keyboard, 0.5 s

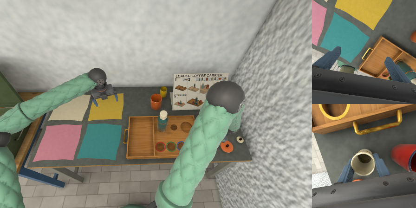R 427 1029 432, -26 97 -2, -4 0 100, 46. L -274 775 557, 0 100 0, 94 0 34, 110. Base. Camera 1902, 2 82 58, 100 -3 0

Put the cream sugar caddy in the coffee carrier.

R> r20 x10
